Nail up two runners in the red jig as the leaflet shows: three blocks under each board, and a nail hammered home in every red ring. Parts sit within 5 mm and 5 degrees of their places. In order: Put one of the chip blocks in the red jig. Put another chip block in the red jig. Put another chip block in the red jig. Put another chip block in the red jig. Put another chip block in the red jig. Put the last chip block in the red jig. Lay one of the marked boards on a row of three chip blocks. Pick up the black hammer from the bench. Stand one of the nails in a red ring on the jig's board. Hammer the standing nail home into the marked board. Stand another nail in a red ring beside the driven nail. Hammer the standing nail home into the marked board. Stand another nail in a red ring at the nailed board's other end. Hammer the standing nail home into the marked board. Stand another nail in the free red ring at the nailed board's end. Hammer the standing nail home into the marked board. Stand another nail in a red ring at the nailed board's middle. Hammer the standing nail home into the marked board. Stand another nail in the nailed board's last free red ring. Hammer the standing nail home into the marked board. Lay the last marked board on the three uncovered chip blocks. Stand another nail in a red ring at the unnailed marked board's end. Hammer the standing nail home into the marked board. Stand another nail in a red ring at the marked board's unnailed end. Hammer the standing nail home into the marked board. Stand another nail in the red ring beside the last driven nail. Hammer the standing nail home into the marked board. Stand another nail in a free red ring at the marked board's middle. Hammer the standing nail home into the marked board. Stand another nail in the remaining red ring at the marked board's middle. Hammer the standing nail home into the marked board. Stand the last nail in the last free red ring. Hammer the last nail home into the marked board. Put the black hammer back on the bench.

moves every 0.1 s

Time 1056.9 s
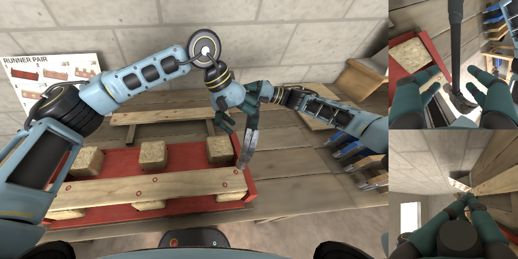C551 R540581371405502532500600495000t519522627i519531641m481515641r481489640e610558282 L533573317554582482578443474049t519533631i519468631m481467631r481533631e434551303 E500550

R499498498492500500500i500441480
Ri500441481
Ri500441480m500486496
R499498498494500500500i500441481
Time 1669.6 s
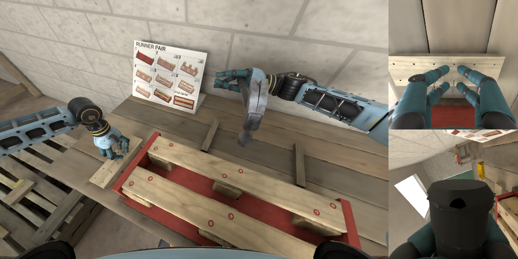C551 R522562360402497520491595469000t518524626i519534641m481509639r481490639e612553281 L424624323505600498538500592013t519514631i519486631m481486631r481514631e379554261 E500550

Rm500492498
hold
L500500499t500495500i500504500m500505500r500496500
Lr500495500
Lt500495500i500504500m500505500
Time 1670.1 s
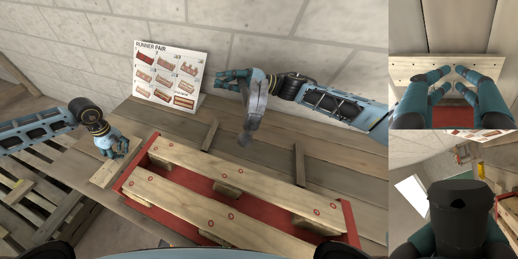C551 R522562360402497520491595469000t518524626i519534641m481509639r481490639e612553281 L424624323505600498538500592005t519510631i519488631m481489631r481511631e379554261 E500550

Lt500495500i500504500m500505500r500495500
Lt500495500i500504500m500505500r500495500
Lt500496500i500504500m500505500r500495500
Rt501532463 Li500504501m500501500r500500499
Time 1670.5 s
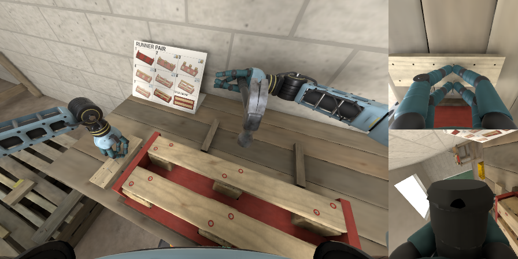C551 R522562360402497520491595469000t518524626i519534641m481509639r481490639e612553281 L424624323505600498538500592000t519506632i519492631m481492632r481508632e379554261 E500550

Lt500498499i500502499m500504498r500497498
Rm500493499
Rt500532463
Rm500494499
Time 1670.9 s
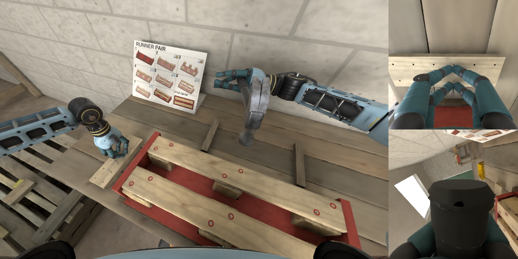C551 R522562360402497520491595469000t519524626i519534641m481512640r481490639e612553281 L424624323505600498538500592000t519505631i519492631m481493631r481508631e379554261 E500550

Rm500494499
Rm500494499
L500497499
L500493499
Rm500491498 L500487499
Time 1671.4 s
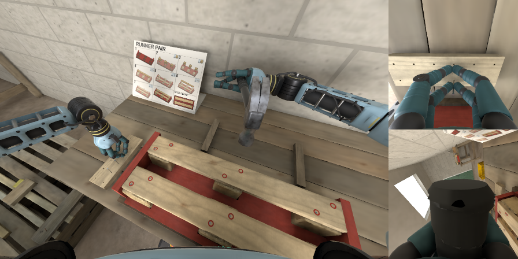C551 R522562360402497520491595469000t519524626i519534641m481515641r481490639e612553281 L424624323505600498538500592000t519505631i519492631m481493631r481508631e379554261 E500550

Rm500490498 L499483499
L495484501
Rm500488497 L488487503
Rt499532463m500487497 L480492507
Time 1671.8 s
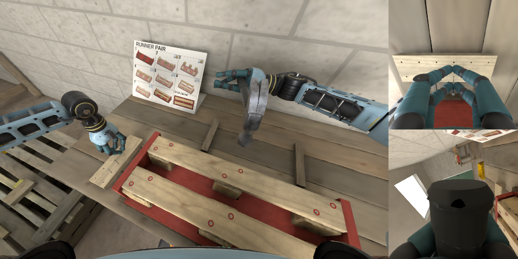C551 R522562360402497520491595469000t519524626i519534641m481512640r481490639e612553281 L422618323505600498538500592000t519505631i519492631m481493631r481508631e378552260 E500550

L475496509
L479501508
L487505505
L495505502
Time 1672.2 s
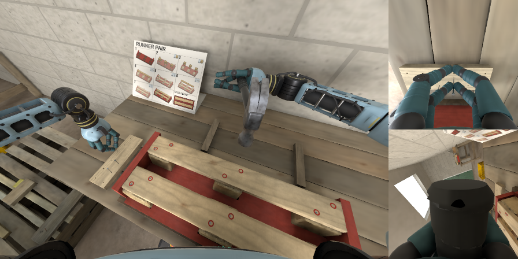C551 R522562360402497520491595469000t518524626i519534641m481510639r481490639e612553281 L415618326505600498538500592000t519505631i519492631m481493631r481508631e378552259 E500550

Rt500532463
hold
Rm500491498
hold
hold
Rm500491498
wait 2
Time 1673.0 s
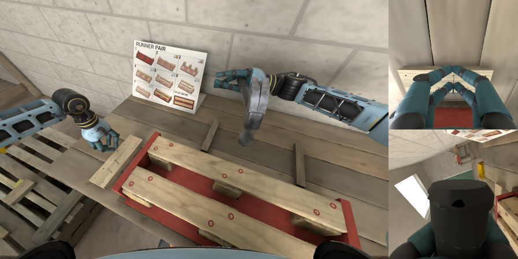C551 R522562360402497520491595469000t518524626i519534641m481511640r481490639e612553281 L414619327505600498538500592000t519505631i519492631m481493631r481508631e378553259 E500550

hold
L500500498
L500501498
L500503498
L500504498
Rm500489497 L500504499
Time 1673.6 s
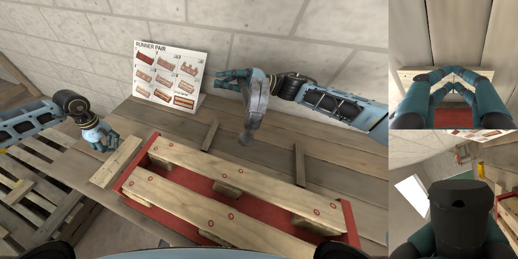C551 R522562360402497520491595469000t518524626i519534641m481511640r481490639e612553281 L414620326505600498538500592000t519505631i519492631m481493631r481508631e378553259 E500550

Rt501532463
L500500499
hold
Rm500491497
